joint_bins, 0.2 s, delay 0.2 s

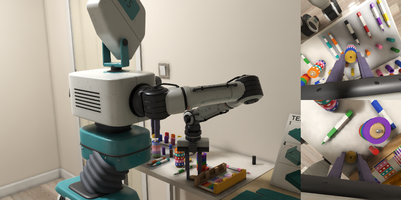R joints 97 36 -124 125 -102 62 -128, 331 -146 14, 0 0 -100, 61 -79 0, 35. L joints 81 42 -82 115 -95 95 49, 400 156 122, 0 0 -100, 39 92 0, 35. Torso joints 318. Base. Camera -676 -1018 618, 65 73 -20, 74 -67 -4

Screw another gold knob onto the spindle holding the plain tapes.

137 132 134 133 140 135 126 48 128 128 128 128 128 128 128 48 128 128 128 128
